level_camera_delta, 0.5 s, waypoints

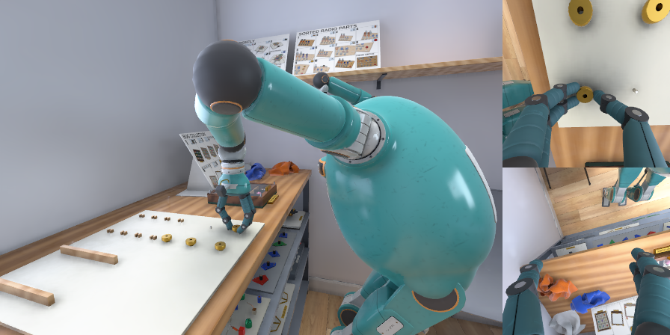R 323 54 1183, 0 100 0, -52 0 -86, 126, tips 0 -75 146, 12 74 147, -12 74 147. L -51 271 640, 0 100 1, -91 0 41, 19, tips 0 18 146, 12 -18 147, -12 -17 147. Base. Camera 299, -1 17 98, 100 3 0

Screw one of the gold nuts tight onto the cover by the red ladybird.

R500500500 L500475500500500500483t500484493i500513495m500512495 B500500500
